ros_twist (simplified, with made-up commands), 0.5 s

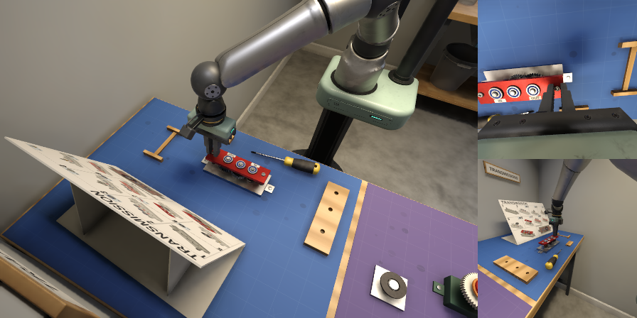R 577 -270 925, 0 1 -100, 0 -100 -1, 11. Camera 977 -17 1496, -56 -25 -79, -45 89 5

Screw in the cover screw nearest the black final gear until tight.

twist: {linear: {x: 0.001, y: 0.000, z: 0.001}, angular: {x: -0.02, y: -0.01, z: 0.89}}
gripper: {position: 0.017}
